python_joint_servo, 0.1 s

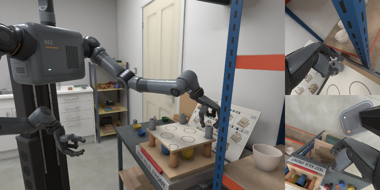R joints 13 51 -107 121 -46 -66 -86, 237 -43 111, 86 47 -21, -18 -11 -98, 38, tips 17 20 123, 26 74 125, 6 74 125, -13 40 66. L joints 46 13 -22 55 3 -66 47, 760 199 218, 1 -1 -100, -94 -34 0, 36, tips 17 -21 124, 26 -73 125, 6 -73 125, -13 -41 65. Torso joints 880. Base. Camera 783 -541 498, -42 88 -21, 90 43 0
right.servo_j([0.221, 0.891, -1.870, 2.119, -0.802, -1.154, -1.507])
right.gripper.move(0.038)
right.move_thumb(0.017, 0.020, 0.123)
right.move_index(0.026, 0.074, 0.125)
right.move_middle(0.006, 0.074, 0.125)
right.move_ring(-0.013, 0.040, 0.066)
left.servo_j([0.809, 0.230, -0.377, 0.960, 0.055, -1.155, 0.825])
left.gripper.move(0.036)
left.move_thumb(0.017, -0.021, 0.124)
left.move_index(0.026, -0.073, 0.125)
left.move_middle(0.006, -0.073, 0.125)
left.move_ring(-0.013, -0.041, 0.065)
torso.move(0.880)
base.move(0.000, 0.000, 0.000)

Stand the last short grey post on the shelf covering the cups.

right.servo_j([0.220, 0.891, -1.870, 2.119, -0.803, -1.156, -1.508])
right.move_middle(0.006, 0.074, 0.124)
left.servo_j([0.753, 0.259, -0.342, 1.133, 0.048, -1.274, 0.806])
left.gripper.move(0.043)
left.move_thumb(0.017, -0.017, 0.124)
left.move_index(0.026, -0.076, 0.125)
left.move_middle(0.006, -0.077, 0.125)
left.move_ring(-0.013, -0.041, 0.066)
